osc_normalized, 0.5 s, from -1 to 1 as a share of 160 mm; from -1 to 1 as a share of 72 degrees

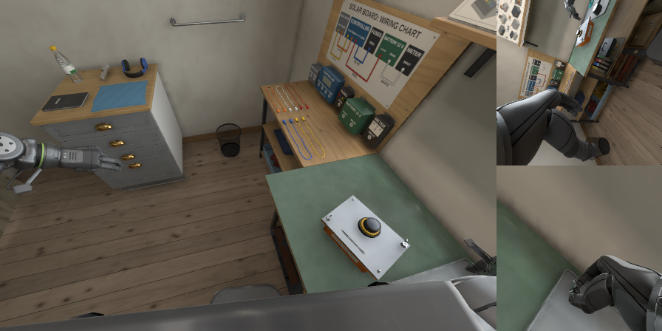R 157 -718 887, 1 0 -100, 13 -99 0, 3, tips 13 29 104, 13 51 104, 6 38 52, -8 35 47, -18 35 43. L 496 401 1091, 42 3 -91, -9 100 0, 56, tips 13 -5 105, 20 -74 106, 5 -74 106, -8 -34 55, -18 -33 50. Base. Head -5 52. Camera 126 -7 1535, 61 -5 -79, -9 -100 0

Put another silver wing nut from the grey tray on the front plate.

[0.358, 0.375, 0.421, -0.001, -0.001, 0.231, 1.00, 0.000, 0.000, 0.000, 0.000, 0.000, 0.000, 0.000, 0.000, 0.000, 0.000, 0.000, 0.000, 0.000, 0.000, 0.000, -0.002, 0.000, 0.001, 0.000, 0.000, 0.000, -0.40, 0.000, 0.000, 0.000, 0.000, 0.000, 0.000, 0.000, 0.000, 0.000, 0.000, 0.000, 0.000, 0.000, 0.000, 0.000, 0.000, 0.000, 0.000, 0.000, 0.000]
